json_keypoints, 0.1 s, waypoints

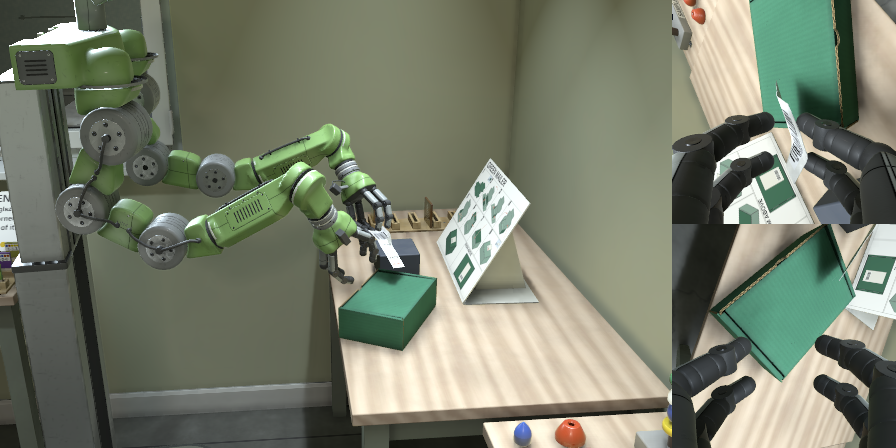R 552 -209 973, 48 28 -83, 79 27 55, 50, tips 18 -33 147, 18 33 147, -18 33 147, -18 -33 147. L 651 5 973, 35 -55 -76, -54 54 -65, 17, tips 19 17 146, 18 -16 145, -18 -16 146, -18 24 146. Base. Camera 265 -1640 1599, 16 93 -34, 98 -17 -2
{"right": {"points": [494.7, -243.0, 1072.9, 524.2, -218.4, 954.0, 579.6, -199.5, 992.1], "thumb": [18.4, -33.1, 146.8], "index": [18.4, 32.7, 146.8], "middle": [-18.4, 33.0, 146.7], "ring": [-18.4, -32.9, 146.7]}, "left": {"points": [608.8, 71.0, 1064.0, 641.1, 14.5, 961.5, 660.6, -5.3, 985.1], "thumb": [18.5, 16.9, 145.8], "index": [18.4, -15.6, 145.4], "middle": [-18.4, -15.7, 145.6], "ring": [-18.4, 24.1, 145.9]}, "base": [0.0, 0.0, 0.000]}

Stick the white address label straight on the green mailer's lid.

{"right": {"points": [495.3, -242.2, 1072.9, 524.4, -218.1, 953.7, 580.1, -199.3, 991.7], "thumb": [18.4, -32.4, 146.8], "index": [18.4, 32.3, 146.8], "middle": [-18.4, 32.5, 146.7]}, "left": {"points": [609.3, 70.4, 1064.3, 642.0, 13.4, 962.6, 659.6, -4.5, 983.5], "thumb": [18.5, 15.7, 145.8], "index": [18.4, -12.9, 145.4], "middle": [-18.4, -13.8, 145.6], "ring": [-18.4, 22.4, 145.9]}, "base": [0.4, 0.5, 0.000]}
